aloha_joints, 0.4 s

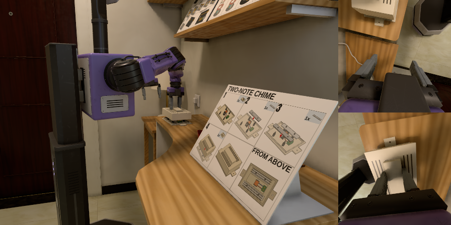R joints 107 -19 58 48 102 89 -46, 525 140 83, 0 1 -100, 98 -21 0, 41. L joints 115 76 67 106 -45 -99 -44, 478 348 122, 4 -18 -98, -97 22 -8, 94. Torso joints 680. Base. Camera -242 -1010 334, 52 83 -20, 85 -53 1
[2.003, 1.327, 1.174, 1.851, -0.792, -1.736, -0.768, 1.00, 1.868, -0.335, 1.015, 0.842, 1.781, 1.552, -0.808, 0.44, 0.680, 0.000, 0.000, 0.000]

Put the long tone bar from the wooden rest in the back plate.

[2.003, 1.327, 1.174, 1.852, -0.793, -1.736, -0.767, 1.00, 1.823, -0.335, 1.002, 0.845, 1.767, 1.508, -0.784, 0.34, 0.680, 0.000, 0.000, 0.000]
